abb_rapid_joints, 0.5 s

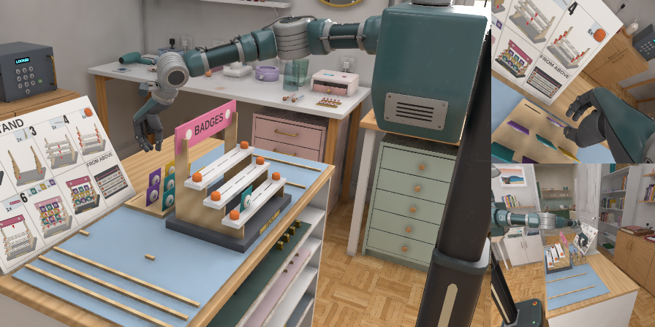R joints 83 12 -101 56 71 -59 52, 693 2 147, -21 0 -98, 98 0 -21, 16, tips 15 31 125, 24 62 125, 6 62 126, -10 40 66, -21 39 60. Torso joints 809. Base. Camera -57 938 624, 41 -82 -40, -89 -46 4
MoveAbsJ [82.6,11.8,-101.1,55.9,70.9,-58.9,52.4], vmax, fine, tool0;
g_MoveTo 15.9;
Set_thumb [14.7,31.3,124.6];
Set_index [24.0,62.3,125.5];
Set_middle [6.0,62.2,125.5];
Set_ring [-9.6,40.2,66.3];
Set_little [-21.1,38.7,59.8];
Set_torso [809.0];
Set_base [0.0,0.0,0.0];

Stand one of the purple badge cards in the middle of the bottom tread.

MoveAbsJ [77.5,8.9,-100.8,48.6,69.6,-54.9,49.6], vmax, fine, tool0;
g_MoveTo 15.7;
Set_thumb [14.8,31.1,124.7];
Set_ring [-9.7,40.4,65.9];
Set_little [-20.8,38.7,59.8];
